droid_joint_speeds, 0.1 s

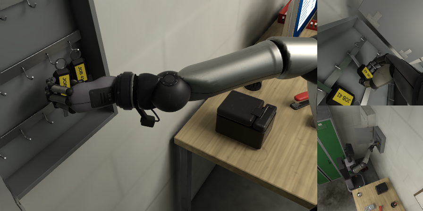R joints 151 22 57 96 41 24 -157, 582 65 555, 99 -9 -9, 10 98 16, 29, tips 13 15 105, 18 58 105, 4 56 105, -10 55 102. Torso joints 766. Camera 181 286 868, 47 -58 -66, -81 -58 -6

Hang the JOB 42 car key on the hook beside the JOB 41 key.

[-0.06, -0.08, -0.10, -0.12, -0.21, -0.10, 0.22, 0.82, 0.000, 0.000, 0.000, 0.000, 0.000, 0.000, 0.000, 0.000, 0.000, 0.000, 0.000, 0.000, 0.002]
